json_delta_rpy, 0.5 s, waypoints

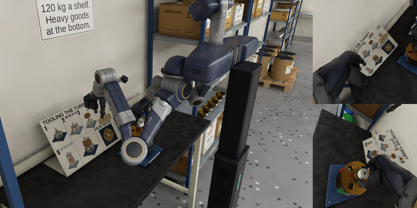R 362 86 193, 0 0 -100, 50 87 0, 25, tips 16 19 125, 15 73 125, 6 45 69, -10 41 62, -22 40 55. L 405 331 342, 0 0 -100, -97 26 0, 24, tips 15 -19 125, 15 -74 125, 6 -43 74, -10 -40 66, -21 -39 60. Base. Camera -391 1029 892, 51 -74 -44, -81 -58 2

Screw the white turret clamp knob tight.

{"right": {"position": {"x": -0.5, "y": 1.2, "z": 1.2}, "rotation": {"roll": 0.4, "pitch": -0.2, "yaw": 60.6}, "grip": 0.25, "thumb": {"thumb_x": -0.2, "thumb_y": 0.2, "thumb_z": 0.0}, "index": {"index_x": 0.0, "index_y": -0.7, "index_z": 0.0}, "middle": {"middle_x": 0.0, "middle_y": -1.0, "middle_z": 4.8}, "ring": {"ring_x": 0.0, "ring_y": -0.3, "ring_z": 3.4}, "little": {"little_x": -0.2, "little_y": 0.2, "little_z": 2.2}}, "left": {"position": {"x": 0.3, "y": 0.2, "z": -0.2}, "thumb": {"thumb_x": 0.1, "thumb_y": 0.6, "thumb_z": 0.0}, "index": {"index_x": -0.1, "index_y": 0.2, "index_z": 0.0}, "middle": {"middle_x": -0.4, "middle_y": -0.4, "middle_z": -0.7}, "ring": {"ring_x": 0.0, "ring_y": 0.0, "ring_z": 0.1}, "little": {"little_x": 0.3, "little_y": 0.0, "little_z": 0.0}}, "base": {"forward": 0.0, "left": 0.1, "turn_left": 0.0}}
